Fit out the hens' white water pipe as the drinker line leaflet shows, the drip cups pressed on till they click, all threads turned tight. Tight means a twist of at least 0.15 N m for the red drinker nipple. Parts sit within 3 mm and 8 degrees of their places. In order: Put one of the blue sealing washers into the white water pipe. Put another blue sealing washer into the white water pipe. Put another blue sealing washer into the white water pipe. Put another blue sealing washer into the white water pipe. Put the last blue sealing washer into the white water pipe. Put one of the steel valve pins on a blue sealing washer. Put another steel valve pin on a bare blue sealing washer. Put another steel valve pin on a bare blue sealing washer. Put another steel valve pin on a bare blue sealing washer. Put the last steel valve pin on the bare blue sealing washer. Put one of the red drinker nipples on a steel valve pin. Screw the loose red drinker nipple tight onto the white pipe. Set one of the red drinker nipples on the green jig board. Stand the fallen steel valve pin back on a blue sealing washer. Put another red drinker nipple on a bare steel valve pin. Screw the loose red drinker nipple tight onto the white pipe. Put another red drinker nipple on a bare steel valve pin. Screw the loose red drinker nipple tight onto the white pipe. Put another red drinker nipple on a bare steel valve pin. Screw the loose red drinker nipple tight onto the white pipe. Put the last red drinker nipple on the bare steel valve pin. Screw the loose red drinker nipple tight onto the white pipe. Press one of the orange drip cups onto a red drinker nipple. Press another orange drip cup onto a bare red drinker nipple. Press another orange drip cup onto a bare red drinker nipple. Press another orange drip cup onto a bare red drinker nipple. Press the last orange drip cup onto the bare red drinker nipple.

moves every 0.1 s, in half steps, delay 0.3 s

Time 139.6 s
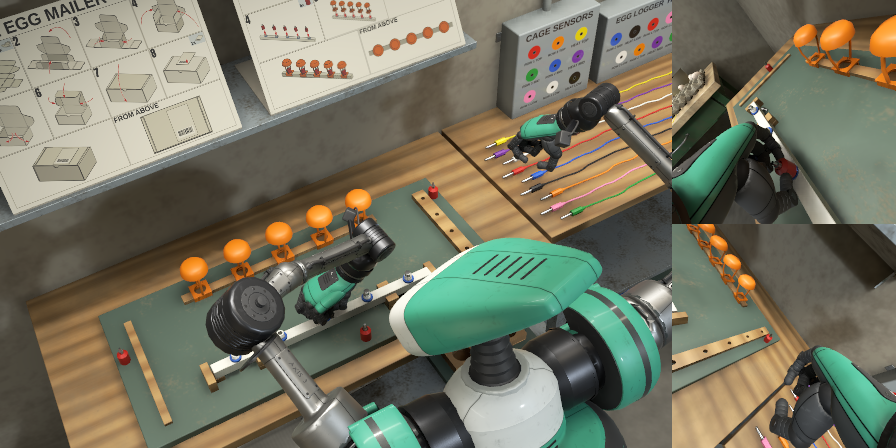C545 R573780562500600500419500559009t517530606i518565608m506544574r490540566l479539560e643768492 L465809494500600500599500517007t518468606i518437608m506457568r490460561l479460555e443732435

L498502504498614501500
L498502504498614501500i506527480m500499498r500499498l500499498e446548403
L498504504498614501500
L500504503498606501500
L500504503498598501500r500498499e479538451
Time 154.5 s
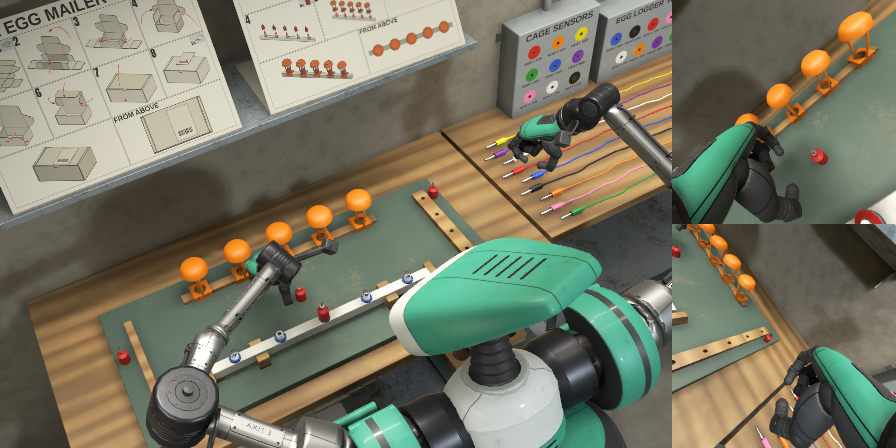C545 R573780562500600500419500559009t517530606i518565608m506544574r490540566l479539560e643768492 L444804508500600500538500408033t518485618i515417621m507456574r490460566l479461560e421745406

hold
L499498498500502500500t499498500i500501500
L489494488500506497500t500492501i500507502
L475488476501514494500t500487501i500512501
L461492464500534487500t500486501i500516501e475554436
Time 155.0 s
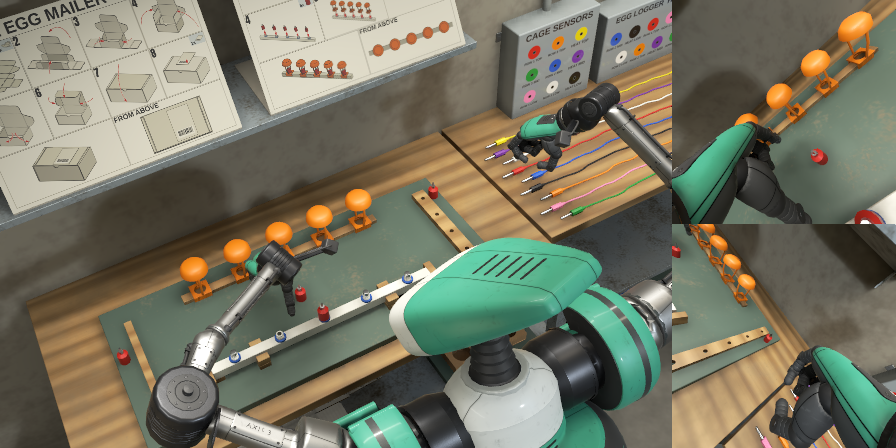C545 R573780562500600500419500559009t517530606i518565608m506544574r490540566l479539560e643768492 L444804508500600500538500408071t515511623i515394624m507456574r490460566l479461560e421745406

L452502459502556479500t500488500i500512500e475570429
L448510456503570473500t500488500i500511500
L449508461500574470500t500487500i500512500
L453508463496576471500t500488500i500512500
L454508465490582470500t500490500i500512500
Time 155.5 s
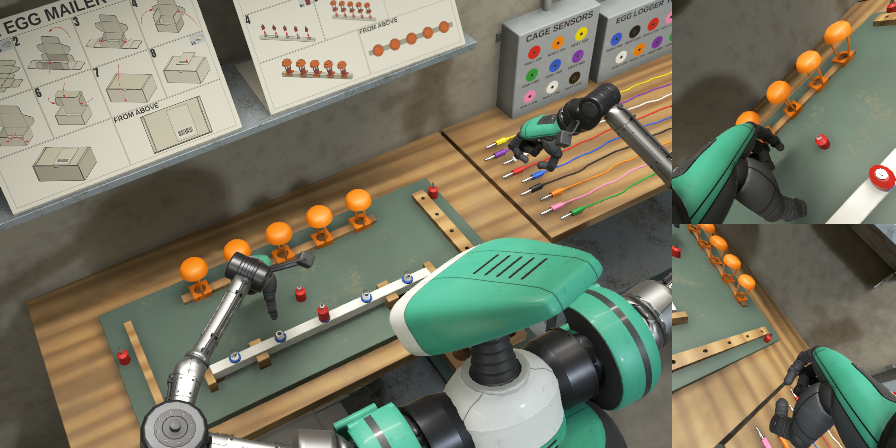C545 R573780562500600500419500559009t517530606i518565608m506544574r490540566l479539560e643768492 L438803501509600500516498401046t515495625i515411625m507456574r490460566l479461560e417754394

L453510463486590468500t500491500i500510500
L453512463482592469500t500493500i500505500
L451514461477590472500t500497500i500504500
L463514467479574481500
L479510478484546489500t500495499i500507499m500500499l500500499
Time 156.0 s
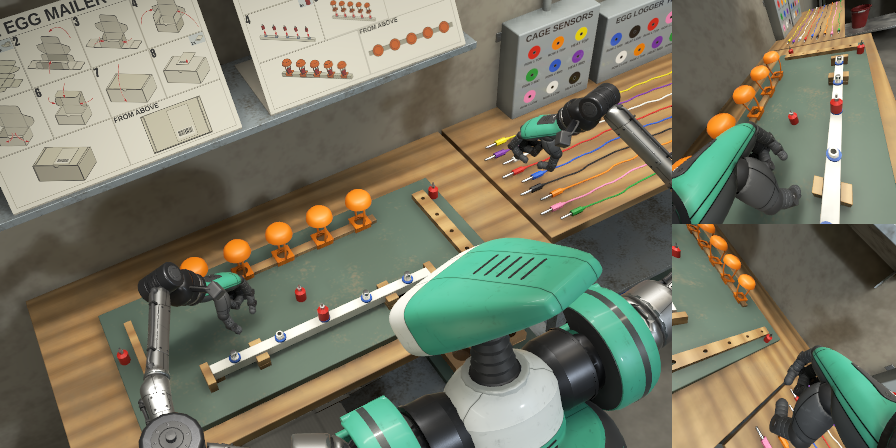C545 R573780562500600500419500559009t517530606i518565608m506544574r490540566l479539560e643768492 L425805491529594481449498414021t515479625i515429626m507456574r490460566l479461560e416762400

L490508487489526496500t500498500i500501500m500500501l501500500
L492508489492518499500
L496514491492516499500l500500501e517490537
L495514494493516498500e524474539
L492502496497512500500e525468537
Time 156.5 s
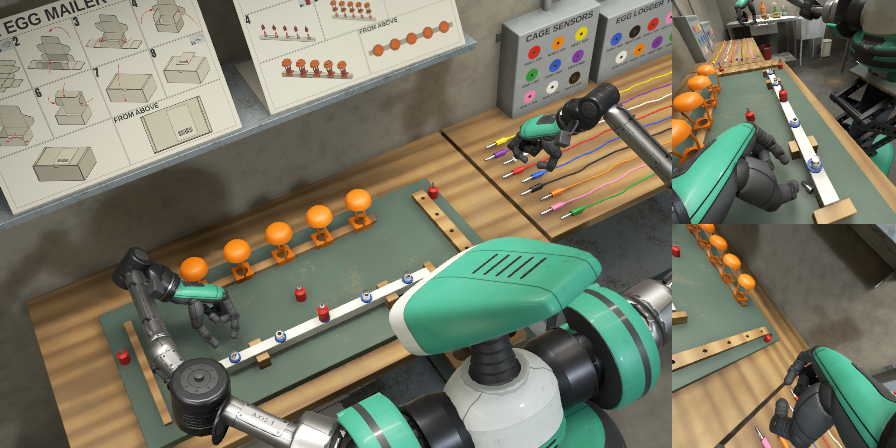C545 R573780563500600500419500559009t517530606i518565608m506544574r490540566l479539560e643768492 L417808483526585454412501452012t515473624i516435625m507456573r490460566l479461559e422767425

L493496498
hold
hold
hold
L500500500
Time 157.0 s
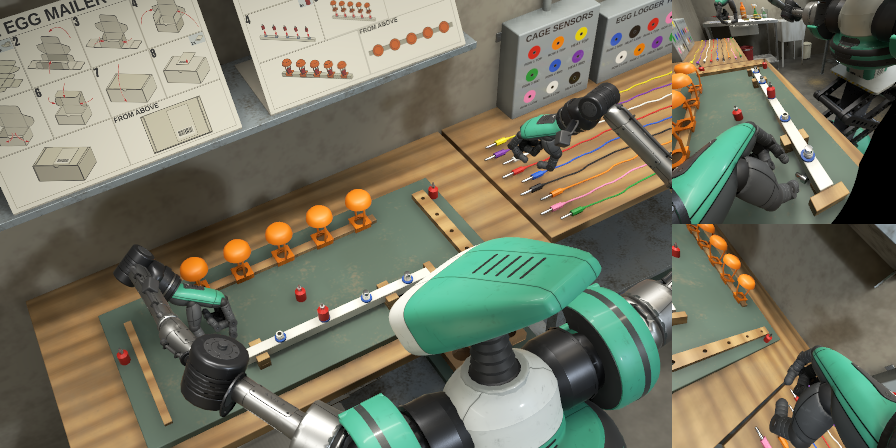C545 R573780563500600500419500559009t517530606i518565608m506544574r490540566l479539560e643768492 L415810481522583448408500462014t515474625i516433626m507456575r490460566l478461560e427762433

hold
L504512495
L504526489
L506532485e482514476
L506528485e481518474
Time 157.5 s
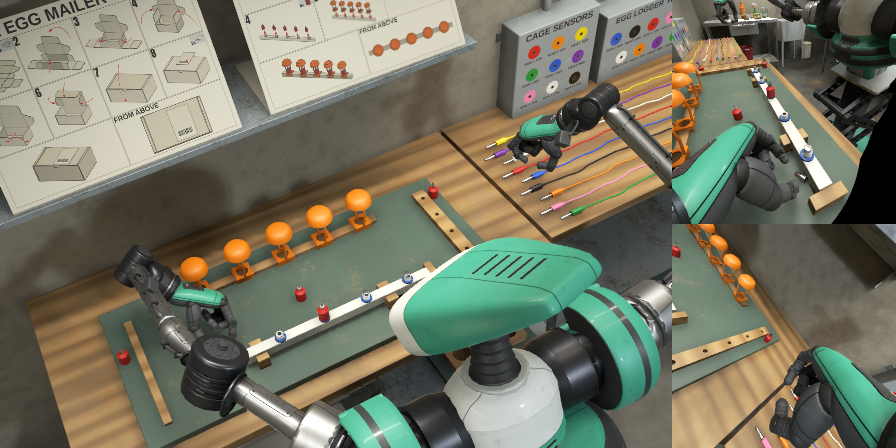C545 R573780562500600500419500559009t517530606i518565608m506544574r490540566l479539560e643768492 L415810481522583448408500462014t515474625i516433626m507456575r490460566l478461560e427763433

L506520488500500500500e486512481
L504514492e490510487
L502506496e494508489
L504506495e494508489
L502506493e494506492
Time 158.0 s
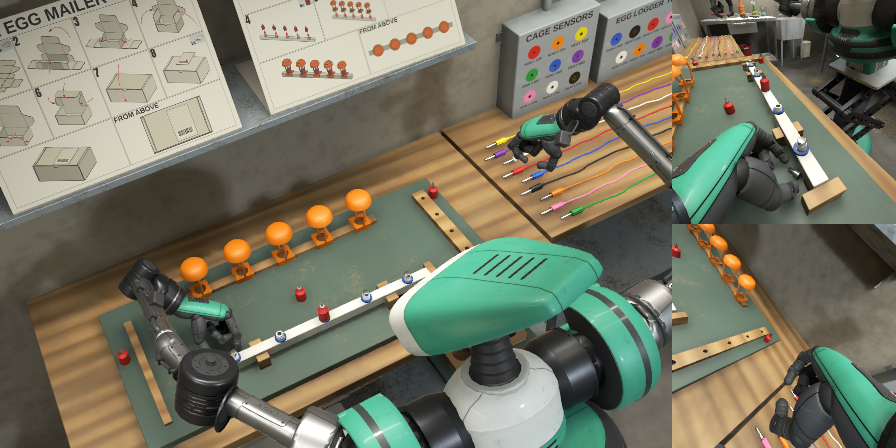C545 R573780562500600500419500559009t517530606i518565608m506544574r490540566l479539560e643768492 L416817478522582448408500462014t515474625i516433626m507456575r490460566l478461560e423765427

hold
Lt498501500i499499500
hold
L500506497498500501500
L499504498496492505500
